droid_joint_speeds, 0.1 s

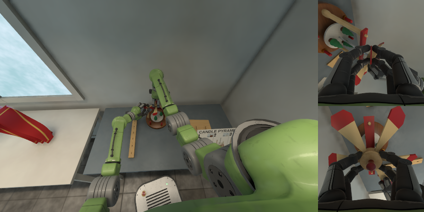R joints -2 27 36 48 57 -144 -95, 623 -174 231, 0 1 -100, -90 44 0, 34, tips 18 -26 145, 18 24 145, -18 25 146, -18 -24 146. L joints -14 -13 52 56 68 -54 157, 614 -89 226, 56 -74 -37, 51 -4 86, 2, tips 18 9 146, 18 -9 146, -18 -8 146, -18 9 146. Torso joints 818. Base. Camera 107 -24 859, 60 -20 -78, -31 -95 0

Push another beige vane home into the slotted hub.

[0.00, 0.00, 0.00, 0.00, 0.00, 0.00, 0.00, 0.85, 0.000, 0.000, 0.000, 0.000, 0.000, 0.000, 0.000, 0.000, 0.000, 0.000, 0.000, 0.000, 0.00, 0.00, 0.00, 0.00, 0.00, 0.00, 0.00, 0.93, 0.000, 0.042, 0.002, 0.000, -0.052, 0.002, 0.000, -0.053, 0.003, 0.000, 0.033, 0.001, 0.000, 0.000, 0.000, 0.00]
